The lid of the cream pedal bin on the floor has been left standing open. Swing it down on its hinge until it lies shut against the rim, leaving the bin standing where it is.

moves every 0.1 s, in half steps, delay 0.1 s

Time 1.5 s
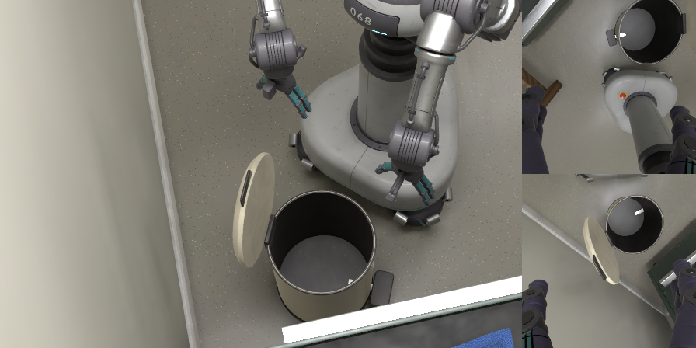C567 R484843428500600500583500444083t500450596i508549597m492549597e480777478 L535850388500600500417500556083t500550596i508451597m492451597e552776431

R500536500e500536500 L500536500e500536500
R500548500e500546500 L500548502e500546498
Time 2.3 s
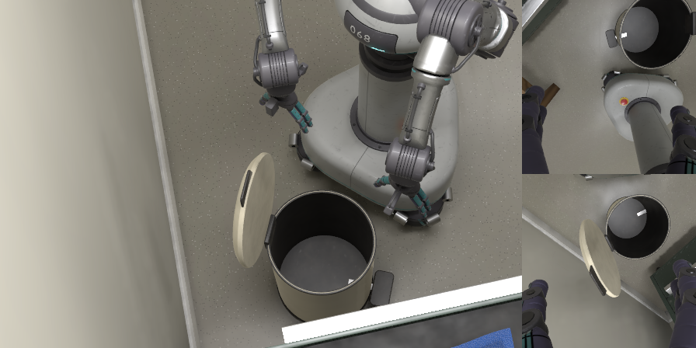C567 R484859428500600500583500444083t500450596i508549597m492549597e480793479 L535866388500600500417500556083t500550596i508451597m492451597e552792431

hold
hold
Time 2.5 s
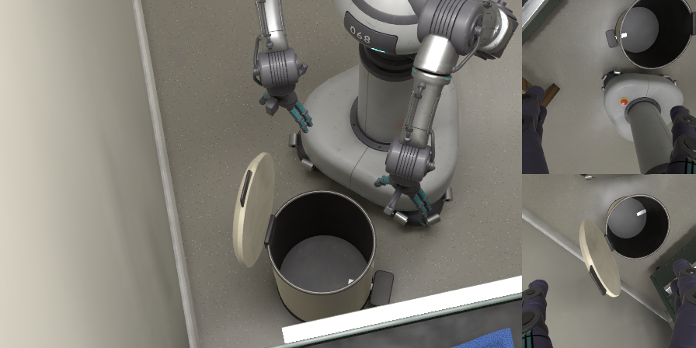C567 R484859428500600500583500444083t500450596i508549597m492549597e480792479 L535866388500600500417500556083t500550596i508451597m492451597e552792431

hold
R497484522
R494470542
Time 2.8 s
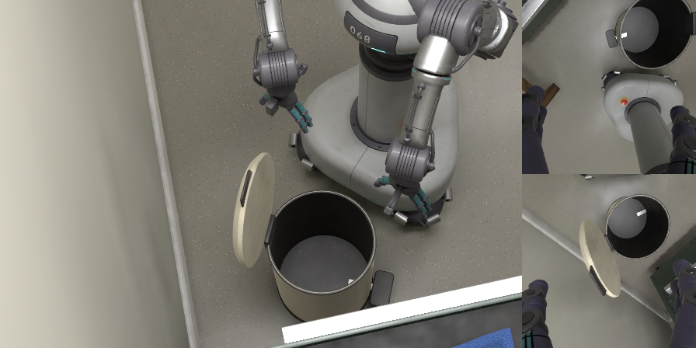C567 R484858429500600500583500444083t500450596i508549597m492549597e480791480 L535866388500600500417500556083t500550596i508451597m492451597e552792431

R491466548
R492470542
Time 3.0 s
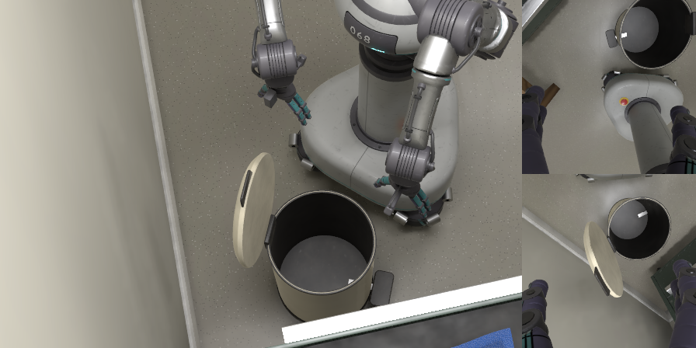C567 R483855434500600500583500444083t500450596i508549597m492549597e479789486 L535866388500600500417500556083t500550596i508451597m492451597e552792431

R495482526
R499494510
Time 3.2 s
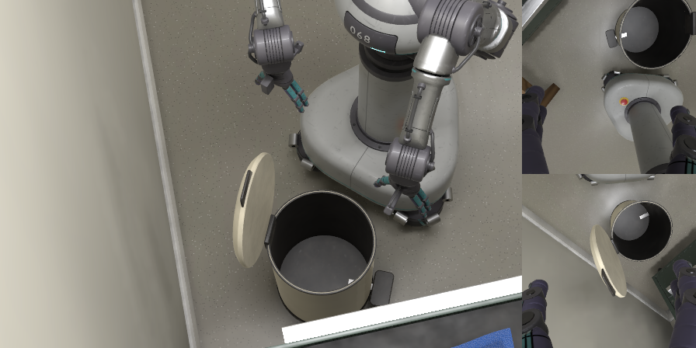C567 R482852438500600500583500444083t500450596i508549597m492549597e479788490 L535866388500600500417500556083t500550596i508451597m492451597e552792431

hold
hold
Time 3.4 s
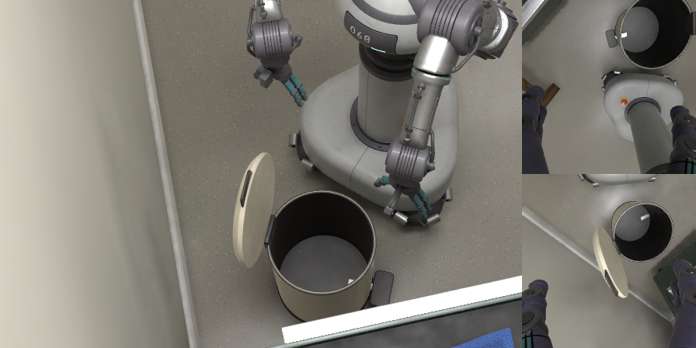C567 R482852438500600500583500444083t500450596i508549597m492549597e479788490 L535866388500600500417500556083t500550596i508451597m492451597e552792431

hold
L486504499498500502500
L452516497496500504500e483516489
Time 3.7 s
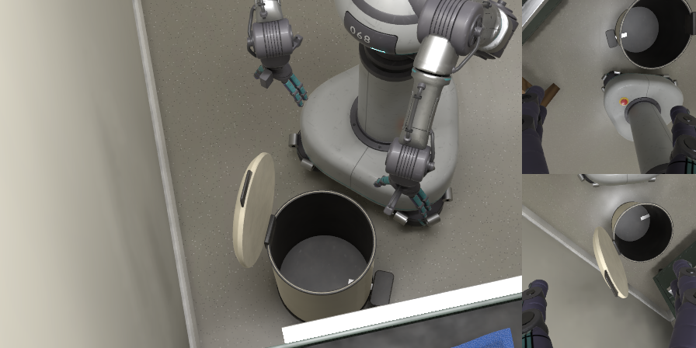C567 R482852438500600500583500444083t500450596i508549597m492549597e479788490 L535866388500600500417500556083t500550596i508451597m492451597e551792431

L402534497495498512500e469532476
L355548508497494522500e456548468
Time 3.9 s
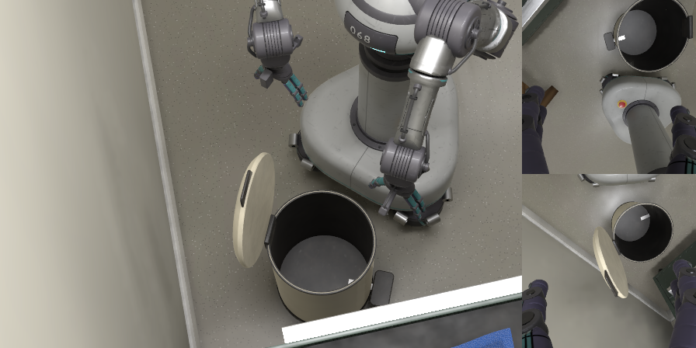C567 R482852438500600500583500444083t500450596i508549597m492549597e479788490 L528868387498600498417499556083t500550596i508451597m492451597e548796429

L318556532502490534500e450562465
L301554559512482543500e448572467
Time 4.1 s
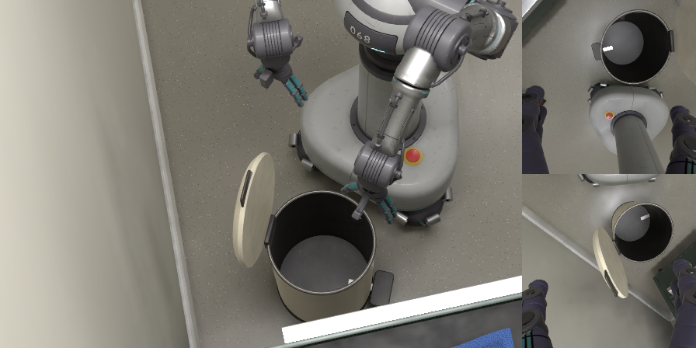C567 R482852438500600500583500444083t500450596i508549597m492549597e479788490 L511874389489599497416492554083t500550596i508451597m492451597e543802425

L306540578523474549500e451576473
L331522581533470550500e461572482
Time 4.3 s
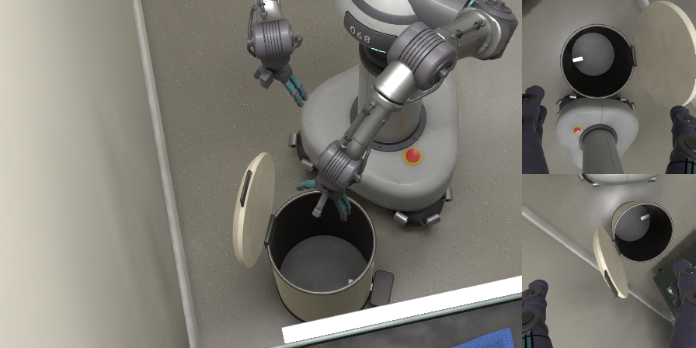C567 R482852438500600500583500444083t500450596i508549597m492549597e479787490 L489879396473596501415475546083t500550596i508451597m492451597e537810422

L368506571536470542500e471562486
R500498500 L411498549528476530500e480544491
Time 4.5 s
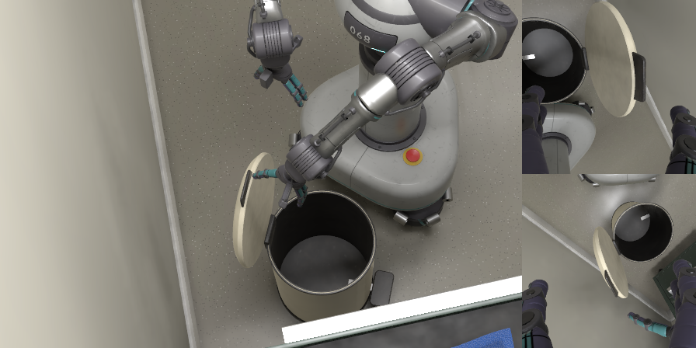C567 R482852438500600500583500444083t500450596i508549597m492549597e479788490 L472881404456589509417455533083t500550596i508451597m492451597e534817421

L457496524515486517500
L486498507
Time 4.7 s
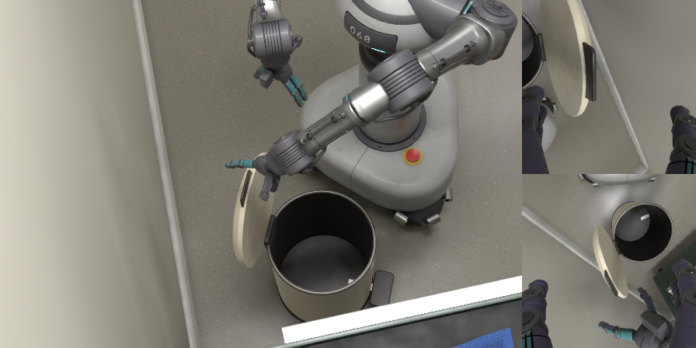C567 R482852438500600500583500444083t500450596i508549597m492549597e479787490 L464881409447584513419445522083t500550596i508451597m492451597e533819420

hold
hold
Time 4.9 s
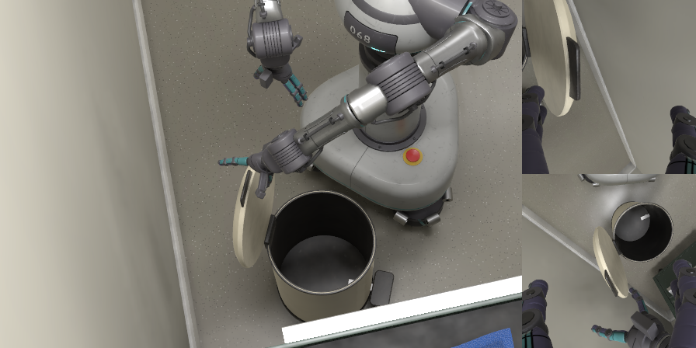C567 R482852438500600500583500444083t500450596i508549597m492549597e479787490 L463880409446583513420444520083t500550596i508451597m492451597e533820420

hold
L498518502t500497500i500503500m500503500
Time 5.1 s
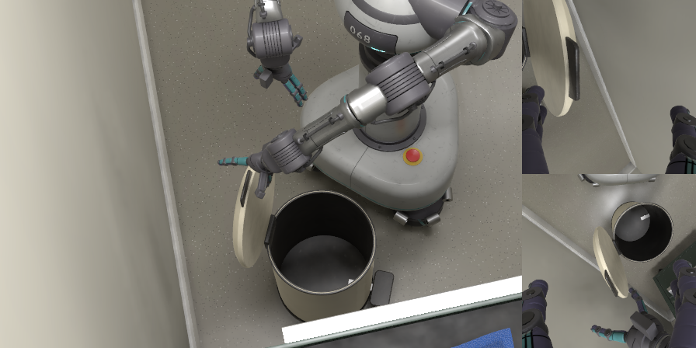C567 R482852438500600500583500444083t500450596i508549597m492549597e479787490 L463880409446583513420444520083t500550596i508451597m492451597e533820420

L494538504t500493500i500507500m500507500
L492556504t500490500i500509500m500509500
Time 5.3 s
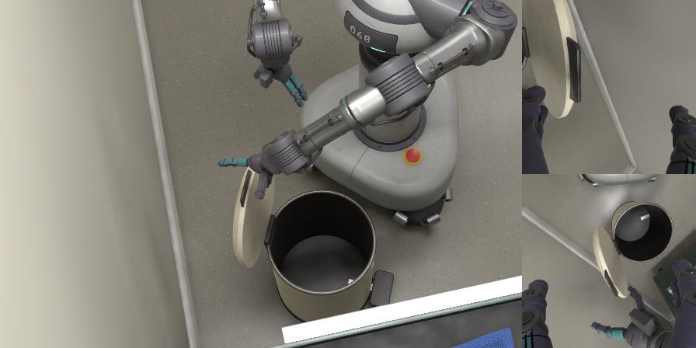C567 R482852438500600500583500444083t500450596i508549597m492549597e479787490 L462884409446583513420444520081t500547596i508454597m492454597e532822420

L494568502t500489500i500510500m500510500
L500580500t500490500i500511500m500511500
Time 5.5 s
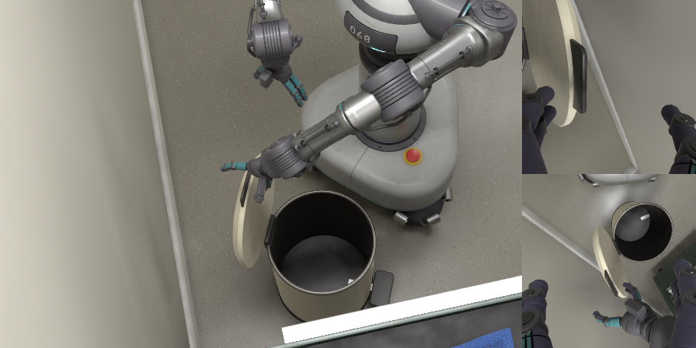C567 R482852438500600500583500444083t500450596i508549597m492549597e479787490 L461891409446583513420444520069t500540596i508460597m492460597e530828420

L506588498t500492500i500511500m500511500
L514576499500500502500i500509500m500509500
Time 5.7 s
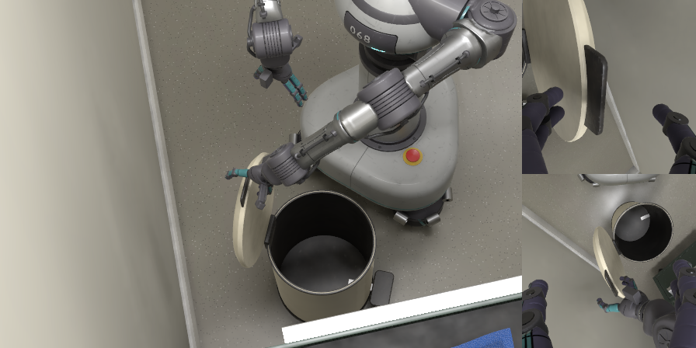C567 R482852438500600500583500444083t500450596i508549597m492549597e479787490 L462901409446583513420444520057t500535596i508467597m492467597e529835419

L524556495498500506500t500495500i500504500m500504500
L545526486493498512500t500495500i500503500m500503500
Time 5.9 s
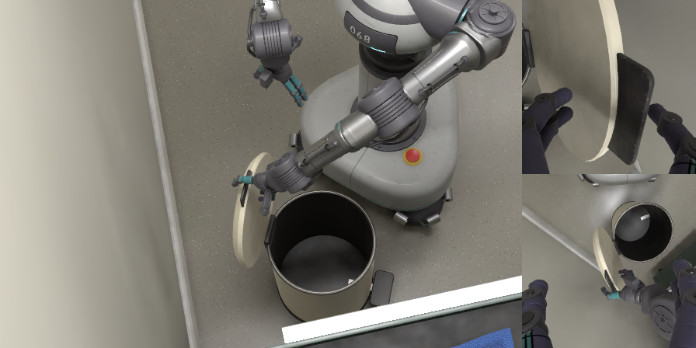C567 R482852438500600500583500444083t500450596i508549597m492549597e479787490 L464907409444582513421443521050t500532596i508471597m492471597e531839417

L565504481489498517500t500497500i500506499m500506499
L581494478483494519500t500486499i500515498m500515498
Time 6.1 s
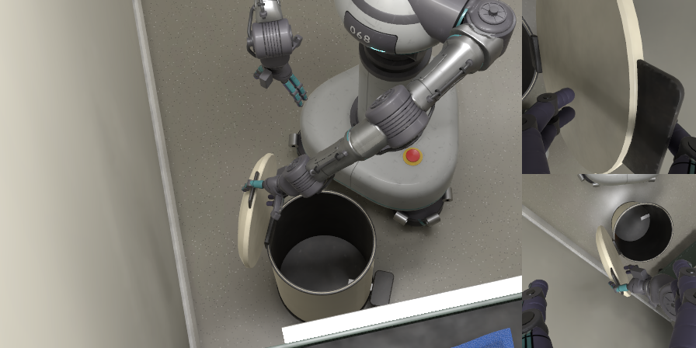C567 R482852438500600500583500444083t500450596i508549597m492549597e479787490 L471908407439579509424439522046t500530596i508472597m492472597e537836411

L589498477477488517500t500475494i500522495m500522495
L593504477473482515500t500503500i500496501m500496501
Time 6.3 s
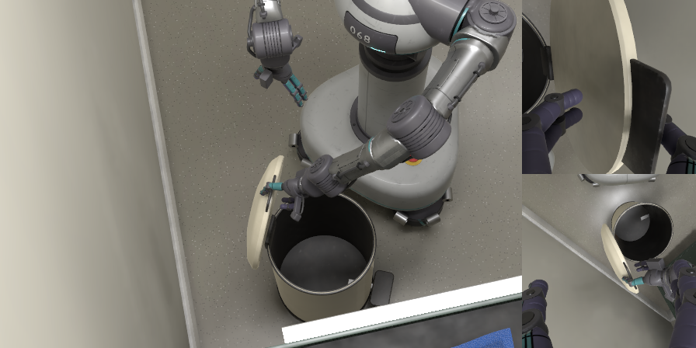C567 R482852438500600500583500444083t500450596i508549597m492549597e479787490 L480908404434575500427436524025t500520596i508483595m492483595e546834405

L593514479473478513500t500509500e566506467
L589524479477472511500i500486502m500486502e553516477
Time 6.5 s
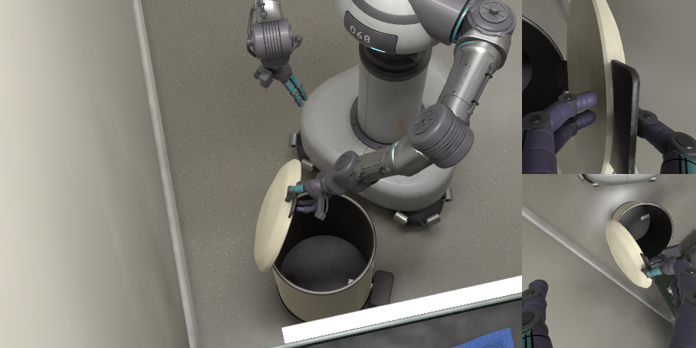C567 R482852438500600500583500444083t500450596i508549597m492549597e479788490 L490909401431571487428435525033t500523596i508479597m492479597e554835401

L585532479481468509500e549530481
L581542478487464509500t500501500
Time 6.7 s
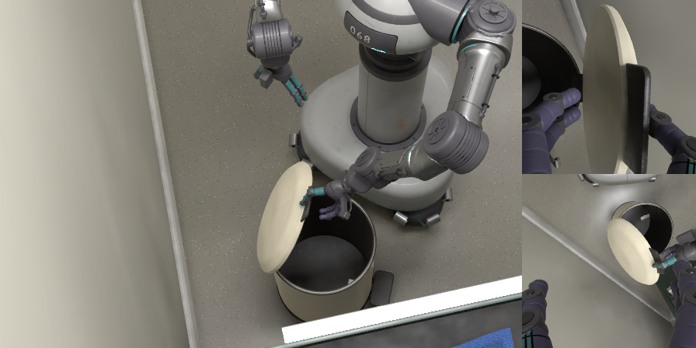C567 R482852438500600500583500444083t500450596i508549597m492549597e479788490 L499912399431567475428434521043t500528596i508473597m492473597e559838399

L577554478491462510500
L571566480497462510500
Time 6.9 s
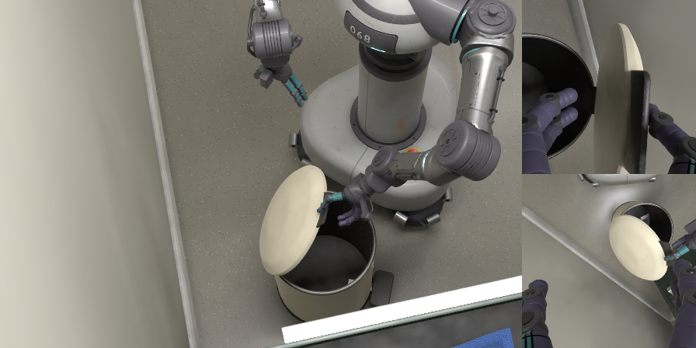C567 R482852438500600500583500444083t500450596i508549597m492549597e479787490 L508918397433564463428432513044t500528596i508473597m492473597e564844398

L563574481503464512500
L557582483509468517500
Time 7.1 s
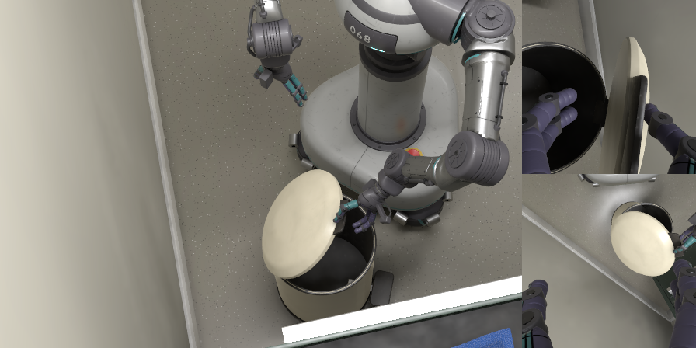C567 R482852438500600500583500444083t500450596i508549597m492549597e479787490 L515926395435561455430429503044t500528596i508472597m492472597e569853398

L551588483511472523500
L545588486513480527500
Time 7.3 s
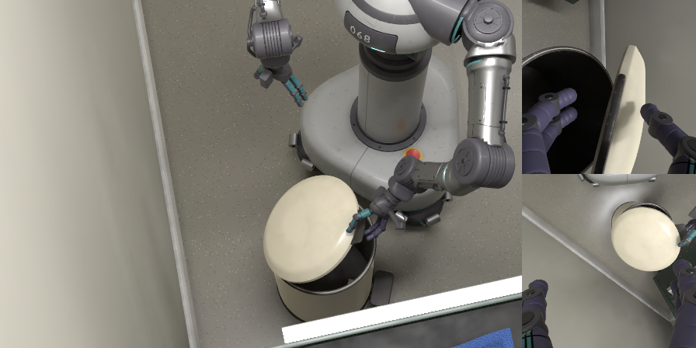C567 R482852438500600500583500444083t500450596i508549597m492549597e479787490 L520935393436558450436423493044t500528596i508472597m492472597e573862401

L539584490512488531500
L530574494509496525500
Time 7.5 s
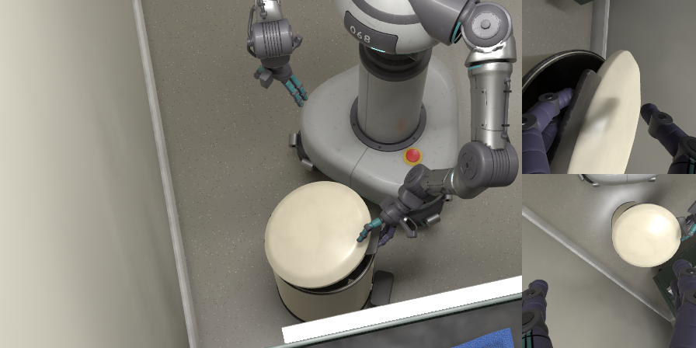C567 R482852438500600500583500444083t500450596i508549597m492549597e479787490 L524944391432553449446417486045t500528596i508472597m492472597e575871405

L522562497505500516500m500501500
L514546497
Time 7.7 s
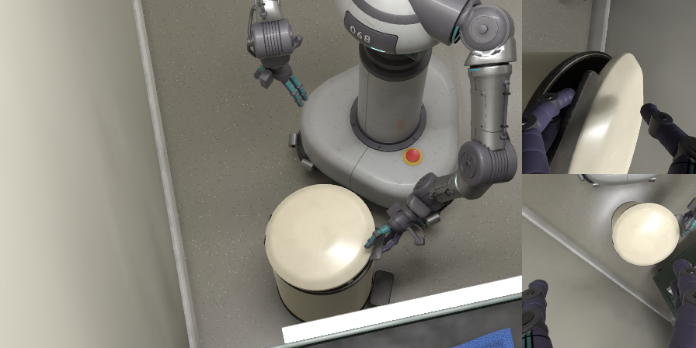C567 R482852438500600500583500444083t500450596i508549597m492549597e479787490 L527951391429549450451414485045t500528596i508472597m492472597e575877409

L510534497i500501500
L508524498
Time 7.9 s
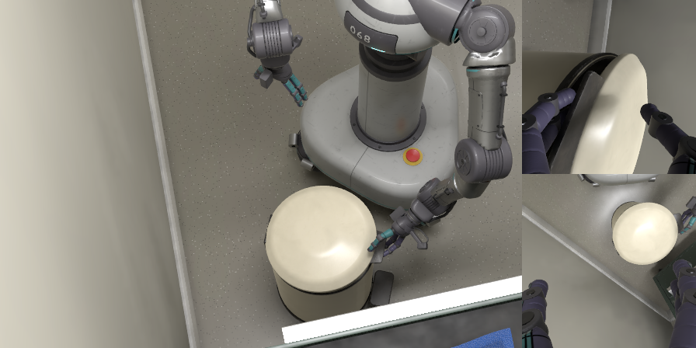C567 R482852438500600500583500444083t500450596i508549597m492549597e479787490 L528955391428549451452414485045t500528596i508472597m492472597e574880412

L506518498
L502514498
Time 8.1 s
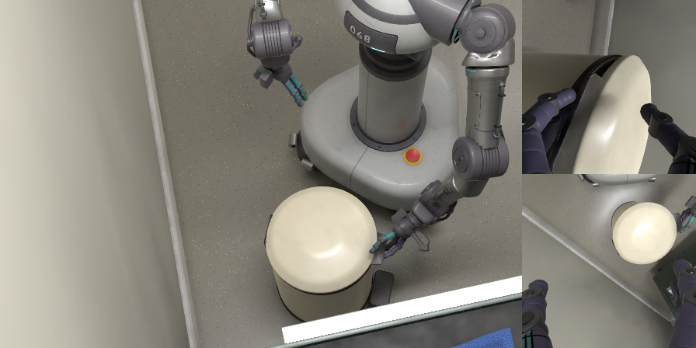C567 R482852438500600500583500444083t500450596i508549597m492549597e479787490 L529957390428549450452414485045t500528596i508472597m492472597e574882413

L502512500
L502508500
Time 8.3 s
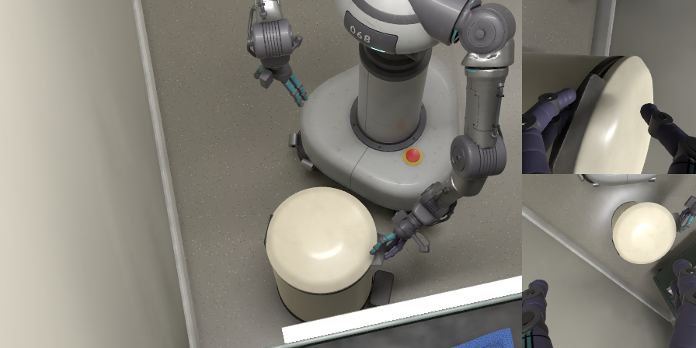C567 R482852438500600500583500444083t500450596i508549597m492549597e479787490 L529958390428549450452414485045t500528596i508472597m492472597e573883415

L502508500
L502508500
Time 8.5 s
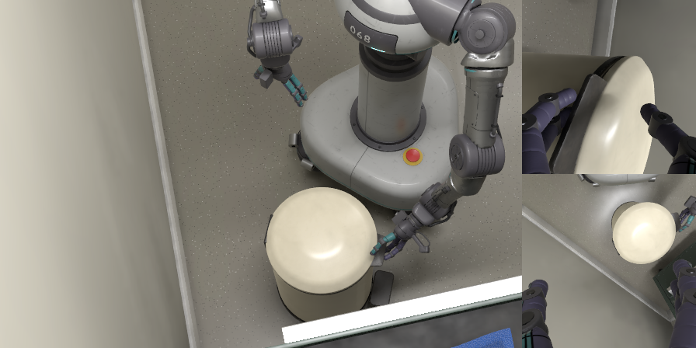C567 R482852438500600500583500444083t500450596i508549597m492549597e479787490 L529959390428549450452414485045t500528596i508472597m492472597e573884415

L502508500
L502510500
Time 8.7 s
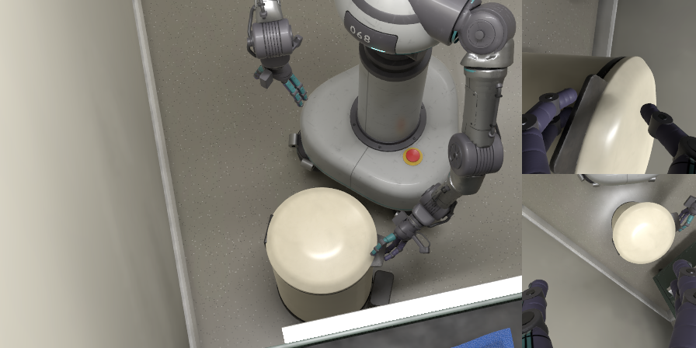C567 R482852438500600500583500444083t500450596i508549597m492549597e479787490 L529960390428549450452414485044t500528596i508473597m492472597e572885416

L502508500m500502500
L500504500m500501500
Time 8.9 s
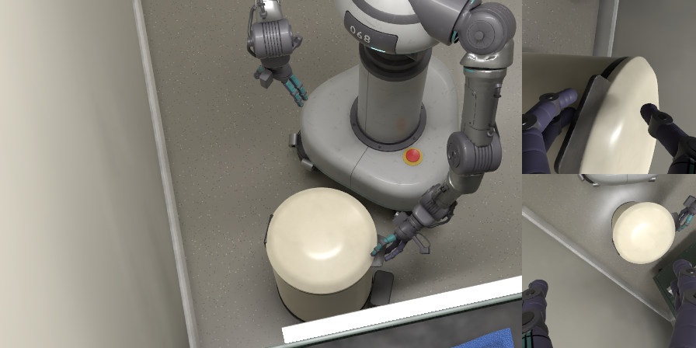C567 R482852438500600500583500444083t500450596i508549597m492549597e479787490 L529961390428549451452414485044t500528596i508473597m492473597e572886418

hold
Lm500499500
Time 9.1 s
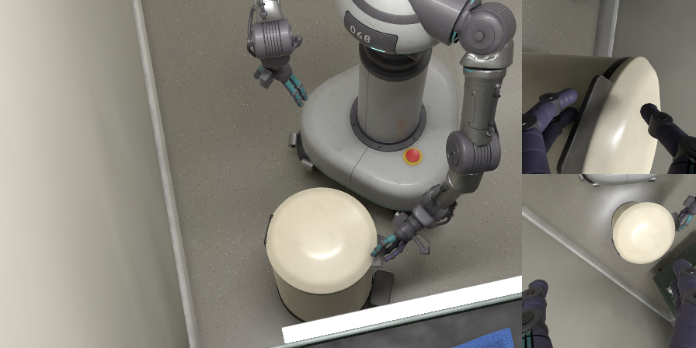C567 R482852438500600500583500444083t500450596i508549597m492549597e479787490 L529961390428549450452414485044t500528596i508473597m492473597e572886418

hold
L502500500500500502500t500502500i500498500m500498500
L516500503t500505500i500495500m500495500
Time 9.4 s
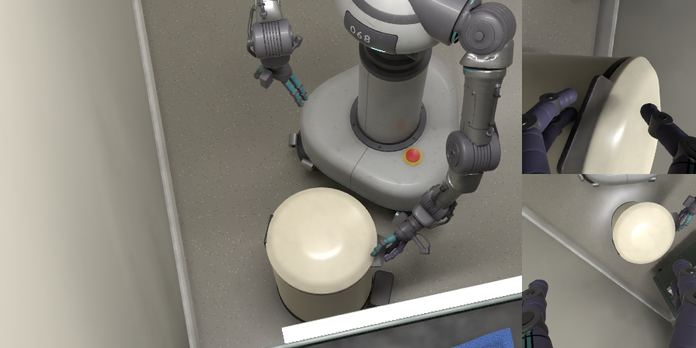C567 R482852438500600500583500444083t500450596i508549597m492549597e479787490 L530961390428549450452414485044t500528596i508473597m492472597e572887418

L532498508t500508500i500491500m500492500
L546494510t500510500i500489500m500489500
